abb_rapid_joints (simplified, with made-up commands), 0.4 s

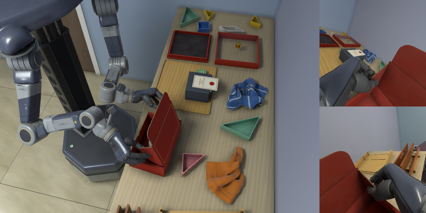R joints 52 35 -71 104 2 -54 100, 609 -163 946, 62 56 -55, 70 -71 7, 0, tips 17 40 124, 22 56 127, 3 52 125, -12 52 121, -27 49 109. L joints -39 25 -12 87 -70 -94 138, 538 37 945, 91 -1 -42, -7 -99 -13, 0, tips 17 -41 124, 21 -57 127, 4 -53 124, -12 -56 120, -28 -49 109. Torso joints 539. Base. Camera 954 -478 1863, -38 45 -81, 78 62 -3
T_ROB_R: MoveAbsJ [52.0,35.1,-71.1,104.5,2.0,-54.3,99.6], v10, fine, tool0;
T_ROB_R: g_MoveTo 0.0;
T_ROB_R: Set_thumb [17.4,40.0,123.6];
T_ROB_R: Set_index [21.6,56.3,126.8];
T_ROB_R: Set_middle [3.5,51.7,124.8];
T_ROB_R: Set_ring [-11.8,51.6,120.7];
T_ROB_R: Set_little [-27.1,49.3,109.3];
T_ROB_L: MoveAbsJ [-38.9,24.8,-12.0,86.8,-70.3,-94.5,138.0], v10, fine, tool0;
T_ROB_L: g_MoveTo 0.0;
T_ROB_L: Set_thumb [17.4,-41.5,124.4];
T_ROB_L: Set_index [20.7,-56.8,127.1];
T_ROB_L: Set_middle [4.4,-53.1,124.3];
T_ROB_L: Set_ring [-12.3,-55.6,120.3];
T_ROB_L: Set_little [-28.0,-49.5,109.3];
Set_torso [539.0];
Set_base [0.0,0.0,0.0];

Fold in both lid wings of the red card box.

T_ROB_R: MoveAbsJ [59.0,28.3,-76.0,104.5,-0.6,-46.1,95.7], v80, fine, tool0;
T_ROB_R: Set_thumb [14.3,54.0,117.6];
T_ROB_R: Set_index [20.3,41.9,121.7];
T_ROB_R: Set_middle [4.8,46.5,122.0];
T_ROB_R: Set_ring [-11.9,50.9,120.7];
T_ROB_L: MoveAbsJ [-39.0,19.8,-14.9,83.0,-77.3,-91.1,147.3], v80, fine, tool0;
T_ROB_L: Set_thumb [16.0,-57.6,118.4];
T_ROB_L: Set_index [19.6,-38.4,120.3];
T_ROB_L: Set_middle [4.5,-51.0,123.0];
T_ROB_L: Set_ring [-12.1,-55.7,120.6];
T_ROB_L: Set_little [-27.9,-49.4,109.3];
Set_base [0.0,-0.1,0.0];
